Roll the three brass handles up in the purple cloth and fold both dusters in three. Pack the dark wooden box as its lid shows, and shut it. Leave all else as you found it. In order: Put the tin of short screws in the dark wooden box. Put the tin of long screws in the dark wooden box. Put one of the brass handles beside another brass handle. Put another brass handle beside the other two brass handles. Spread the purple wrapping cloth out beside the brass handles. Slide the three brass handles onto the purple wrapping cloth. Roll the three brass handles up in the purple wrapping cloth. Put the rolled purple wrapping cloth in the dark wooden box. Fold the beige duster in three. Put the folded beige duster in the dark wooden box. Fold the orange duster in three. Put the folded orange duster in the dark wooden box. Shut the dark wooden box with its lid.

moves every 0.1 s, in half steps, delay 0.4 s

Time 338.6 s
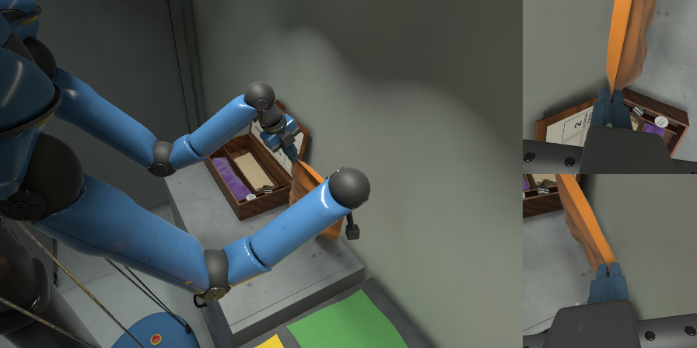C541 R547644398512574566592466521002e474643341 L524644438543589512423544454003e432636425

hold
R499500498
hold
hold
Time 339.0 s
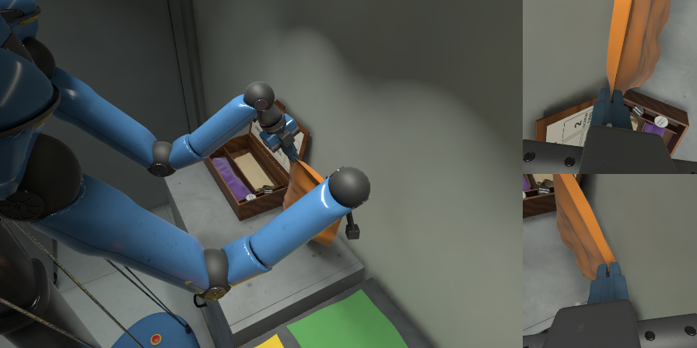C541 R547644398512574566592467521002e475643341 L524644438543589512423544454003e432636425

hold
hold
hold
hold
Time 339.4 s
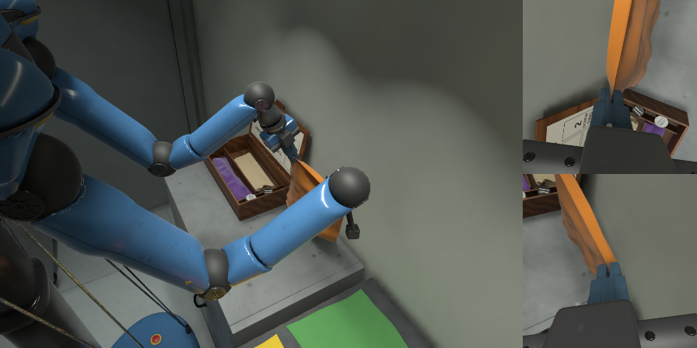C541 R547644398512574566592467521002e475643341 L524644438543589512423544454003e432636425

hold
hold
hold
hold
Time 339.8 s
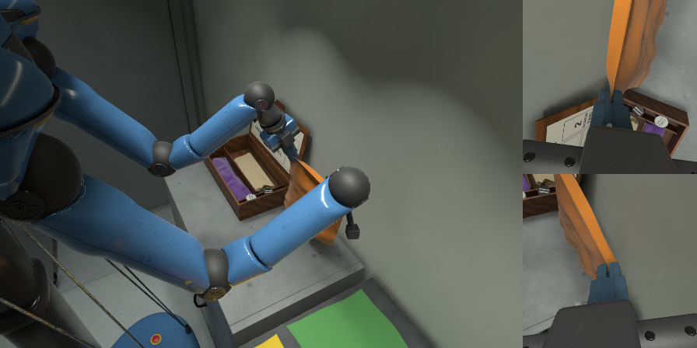C541 R547644398512574566592467521002e475643341 L524644438543589512423544454003e432636425

hold
hold
hold
hold
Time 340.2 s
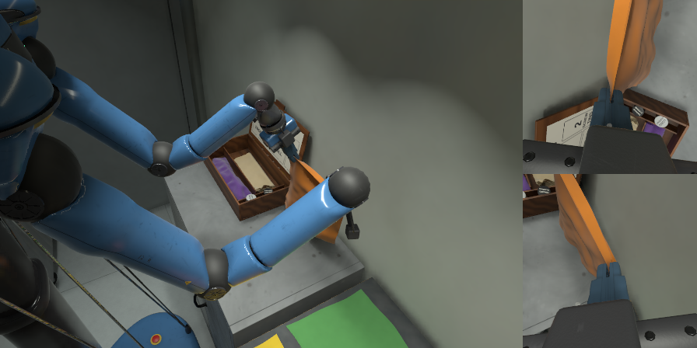C541 R547644398512574566592467521002e475643341 L524644438543589512423544454003e432636425

R502522499 L503524503
R506542500498498501500 L507548504499500502500
R506550500 L508556502
R505548497 L506554502498500501500
